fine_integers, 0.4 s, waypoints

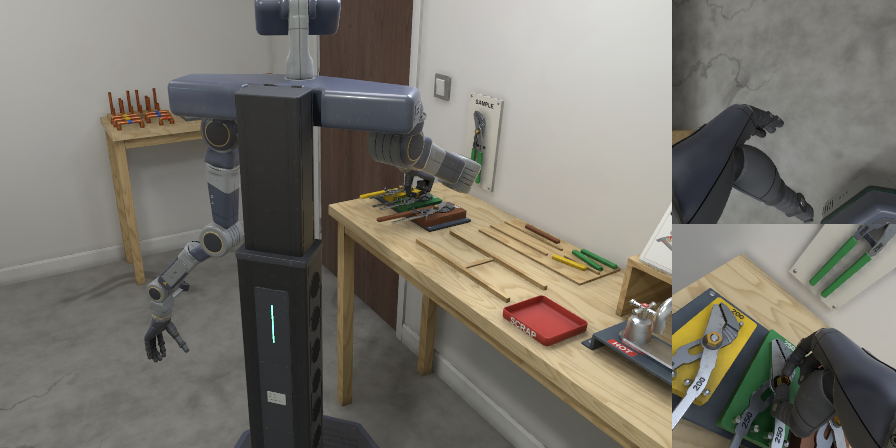R 618 -187 896, 3 -2 -100, 72 -69 3, 3, tips 17 34 106, 18 58 108, 7 45 63, -10 42 56, -22 42 51. L 107 468 496, -9 -47 -88, -15 -87 48, 96, tips 15 12 123, 21 -106 124, 4 -106 125, -13 -107 122, -28 -104 102. Base. Camera -1187 -453 1612, 87 27 -41, 29 -96 0
61779,-18660,89598,28663,12155,318,314,1698,3362,10619,1822,5843,10817,654,4508,6263,-1031,4203,5596,-2185,4178,5068,10731,46800,49569,26343,-2243,-703,9600,1506,1204,12307,2109,-10568,12423,399,-10621,12530,-1252,-10689,12155,-2812,-10438,10222,0,0,0

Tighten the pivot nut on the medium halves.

61515,-18502,89527,31005,-106,2,14,1814,4116,10238,1947,5094,10424,656,4430,6312,-1053,4226,5572,-2145,4176,5060,10739,46824,49557,26352,-2245,-700,9600,1506,1204,12307,2109,-10567,12423,399,-10621,12530,-1253,-10689,12155,-2813,-10437,10222,13,-5,0
